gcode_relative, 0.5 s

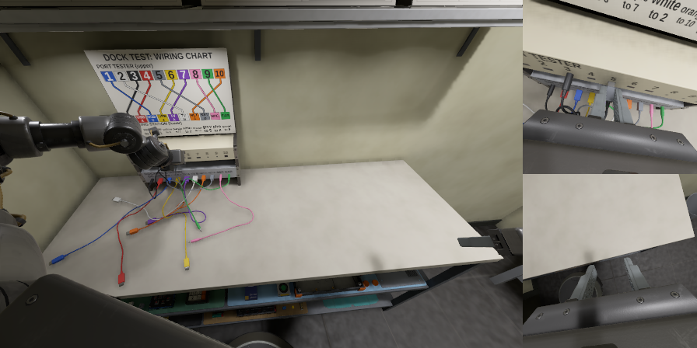R 473 -400 244, 41 14 -90, 34 -94 1, 50. L 575 499 194, 65 26 -71, 37 -93 0, 14. Base. Camera 129 24 655, 70 21 -69, 29 -96 0

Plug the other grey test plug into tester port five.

T2 G91 G1 X3.4 Y0.8 Z-0.4 A0.0 B0.0 C0.0 S7.7
